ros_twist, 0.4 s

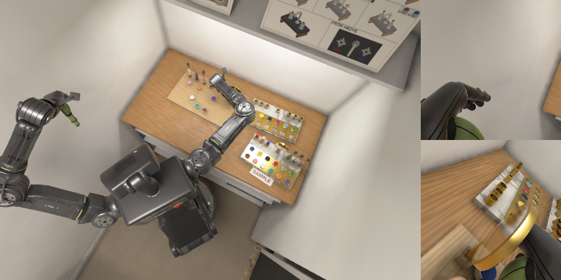R 365 -594 33, 0 0 -100, -74 -67 0, 24, tips 15 27 124, 24 65 125, 6 67 125, -10 40 64, -21 39 58. L 401 128 535, 0 0 -100, -100 0 0, 96, tips 15 12 123, 21 -106 124, 4 -106 125, -13 -107 122, -28 -104 102. Base. Camera -180 -152 1304, 28 -15 -95, -48 -88 0

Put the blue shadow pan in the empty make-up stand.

right_twist: {linear: {x: -0.025, y: -0.016, z: 0.045}, angular: {x: 0.00, y: 0.00, z: 0.13}}
right_gripper: {position: 0.008}
right_thumb: {thumb_x: -0.001, thumb_y: -0.003, thumb_z: 0.002}
right_index: {index_x: -0.001, index_y: -0.003, index_z: 0.000}
right_middle: {middle_x: 0.000, middle_y: -0.002, middle_z: 0.001}
right_ring: {ring_x: 0.000, ring_y: 0.000, ring_z: -0.008}
right_little: {little_x: 0.001, little_y: 0.002, little_z: -0.006}
left_twist: {linear: {x: 0.001, y: 0.000, z: 0.000}, angular: {x: 0.00, y: 0.00, z: 0.00}}
left_gripper: {position: 0.096}
left_thumb: {thumb_x: 0.000, thumb_y: 0.000, thumb_z: 0.000}
left_index: {index_x: 0.000, index_y: 0.000, index_z: 0.000}
left_middle: {middle_x: 0.000, middle_y: 0.000, middle_z: 0.000}
left_ring: {ring_x: 0.000, ring_y: 0.000, ring_z: 0.000}
left_little: {little_x: 0.000, little_y: 0.000, little_z: 0.000}
cmd_vel: {linear: {x: 0.000, y: 0.000}, angular: {z: 0.000}}
